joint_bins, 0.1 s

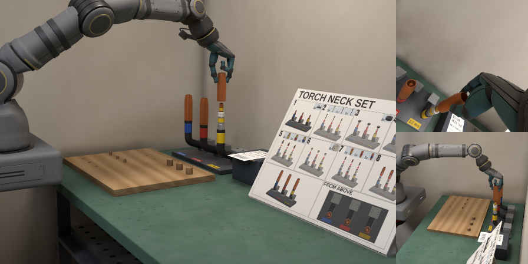R joints 23 50 50 55 128 -54 -152, 679 4 272, 0 0 -100, 99 -12 0, 12, tips 14 21 104, 13 55 105, 5 37 53. Torso joints 570. Base. Camera -169 -1265 396, 51 84 -18, 86 -52 1

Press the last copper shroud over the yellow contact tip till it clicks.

128 127 128 129 128 128 128 0 128 128 128 128 128 128 128 128 128 128 128 128 128
